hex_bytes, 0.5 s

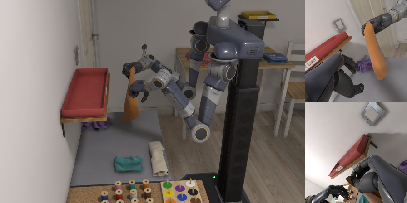R -115 610 1574, 9 1 -100, -100 0 -9, 0, tips 15 45 122, 23 54 125, 5 51 124, -10 43 56, -22 42 51. L -65 677 1410, -13 93 33, 78 30 -54, 35, tips 15 -22 125, 24 -72 126, 7 -72 126, -10 -40 66, -21 -39 60. Base. Camera 942, 0 44 90, 100 0 0

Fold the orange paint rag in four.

83A7C37557FE7CE7F2FFF8008008008008008008008008008008008008008008007A587691F82CB635E89D67FD8127FF8008008008017E9801800800800800800800800800800
